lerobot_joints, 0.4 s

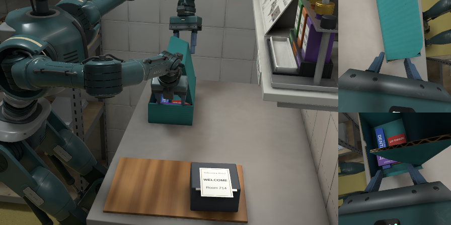R joints 104 31 -108 104 114 -47 -27, 432 13 891, -1 54 -84, 100 1 0, 69. L joints 118 61 -106 101 123 -79 -73, 451 233 986, 3 -41 -91, -93 32 -18, 55. Torso joints 290. Base. Camera 586 -1295 1555, -11 87 -48, 99 13 2
{"right_j1.pos": 104.3, "right_j2.pos": 30.5, "right_j3.pos": -107.6, "right_j4.pos": 104.2, "right_j5.pos": 114.3, "right_j6.pos": -47.0, "right_j7.pos": -26.9, "right_grip.pos": 63, "left_j1.pos": 118.0, "left_j2.pos": 60.6, "left_j3.pos": -106.3, "left_j4.pos": 100.7, "left_j5.pos": 122.5, "left_j6.pos": -79.2, "left_j7.pos": -72.8, "left_grip.pos": 50, "t1.pos": 290.3, "forward.pos": 0.0, "left.pos": 0.0, "turn_left.pos": 0.0}

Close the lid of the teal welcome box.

{"right_j1.pos": 103.1, "right_j2.pos": 29.7, "right_j3.pos": -108.8, "right_j4.pos": 103.5, "right_j5.pos": 113.7, "right_j6.pos": -46.5, "right_j7.pos": -26.4, "right_grip.pos": 64, "left_j1.pos": 117.8, "left_j2.pos": 65.2, "left_j3.pos": -109.1, "left_j4.pos": 108.3, "left_j5.pos": 120.6, "left_j6.pos": -75.7, "left_j7.pos": -71.4, "left_grip.pos": 50, "t1.pos": 290.2, "forward.pos": 0.0, "left.pos": -0.1, "turn_left.pos": 0.0}
